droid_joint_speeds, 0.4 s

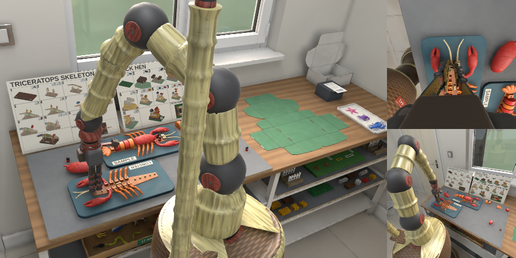R joints -15 12 41 101 0 26 -60, 486 125 71, 0 0 -100, 97 -25 0, 12. Torso joints 212. Base. Camera -407 604 1000, 56 -61 -56, -69 -72 9

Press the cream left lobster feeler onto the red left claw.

[0.00, 0.03, 0.01, -0.01, 0.00, -0.02, 0.00, 1.00, 0.000, 0.000, 0.000, 0.000]
